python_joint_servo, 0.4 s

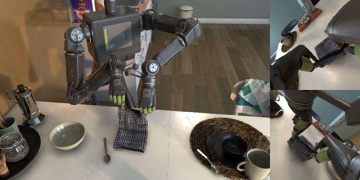R joints 21 17 -46 136 -23 -115 54, 399 -129 132, 23 -9 -97, 90 -35 25, 0, tips 16 35 125, 17 52 126, 6 45 63, -10 43 56, -22 42 51. L joints 97 15 -113 98 -115 47 -122, 477 -51 112, -6 5 -100, -78 62 8, 0, tips 16 -37 125, 16 -56 127, 6 -45 63, -10 -43 56, -22 -41 51. Torso joints 382. Camera 1182 -425 814, -74 35 -58, 45 89 -4
right.servo_j([0.360, 0.290, -0.805, 2.377, -0.402, -2.012, 0.946])
right.gripper.move(0.000)
right.move_thumb(0.016, 0.035, 0.125)
right.move_index(0.017, 0.052, 0.126)
right.move_middle(0.006, 0.045, 0.063)
right.move_ring(-0.010, 0.043, 0.056)
right.move_little(-0.022, 0.042, 0.051)
left.servo_j([1.696, 0.259, -1.968, 1.702, -2.009, 0.821, -2.122])
left.gripper.move(0.000)
left.move_thumb(0.016, -0.037, 0.125)
left.move_index(0.016, -0.056, 0.127)
left.move_middle(0.006, -0.045, 0.063)
left.move_ring(-0.010, -0.043, 0.056)
left.move_little(-0.022, -0.041, 0.051)
torso.move(0.382)

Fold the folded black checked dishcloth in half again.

right.servo_j([0.323, 0.291, -0.719, 2.369, -0.386, -1.954, 0.890])
right.move_thumb(0.018, 0.065, 0.111)
right.move_index(0.022, 0.022, 0.110)
right.move_little(-0.021, 0.042, 0.051)
left.servo_j([1.690, 0.221, -1.958, 1.648, -1.980, 0.832, -2.124])
left.move_thumb(0.019, -0.071, 0.108)
left.move_index(0.023, -0.021, 0.108)
left.move_ring(-0.011, -0.042, 0.056)
left.move_little(-0.021, -0.041, 0.052)
